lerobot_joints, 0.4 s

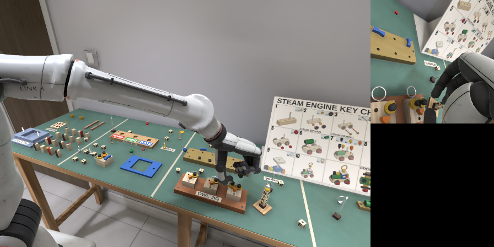R joints 56 4 108 -22 33 -12, 382 -515 82, -17 -19 -97, 68 -74 3, 11, tips 24 44 155, 25 91 157, 9 61 105, -14 57 94, -31 55 84. Torso joints 364. Camera -124 -455 530, 87 19 -45, 23 -97 2
{"j1.pos": 55.8, "j2.pos": 4.4, "j3.pos": 107.6, "j4.pos": -21.7, "j5.pos": 32.6, "j6.pos": -11.9, "grip.pos": 8, "thumb_x.pos": 24.3, "thumb_y.pos": 44.0, "thumb_z.pos": 154.6, "index_x.pos": 25.0, "index_y.pos": 90.8, "index_z.pos": 156.9, "middle_x.pos": 8.6, "middle_y.pos": 61.5, "middle_z.pos": 105.2, "ring_x.pos": -14.0, "ring_y.pos": 56.9, "ring_z.pos": 93.7, "little_x.pos": -30.5, "little_y.pos": 55.1, "little_z.pos": 84.3, "t1.pos": 364.4}

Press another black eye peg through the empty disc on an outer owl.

{"j1.pos": 58.7, "j2.pos": 4.6, "j3.pos": 108.3, "j4.pos": -5.7, "j5.pos": 30.5, "j6.pos": -23.5, "grip.pos": 3, "thumb_x.pos": 24.3, "thumb_y.pos": 48.0, "thumb_z.pos": 154.6, "index_x.pos": 25.0, "index_y.pos": 84.7, "index_z.pos": 157.0, "middle_x.pos": 8.7, "middle_y.pos": 61.9, "middle_z.pos": 105.4, "ring_x.pos": -14.0, "ring_y.pos": 56.9, "ring_z.pos": 93.6, "little_x.pos": -30.3, "little_y.pos": 55.0, "little_z.pos": 84.4, "t1.pos": 364.4}
